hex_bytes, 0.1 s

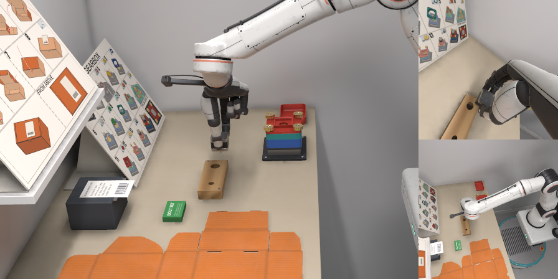R -43 775 1576, 0 100 0, 11 0 99, 36, tips 22 38 176, 33 96 178, 9 96 178, -15 61 80, -31 59 72. Base. Camera 1677, -4 44 90, 100 9 0

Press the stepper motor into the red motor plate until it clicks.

73489273E800800800D81800800800800800800800800800800800800800800800800800800
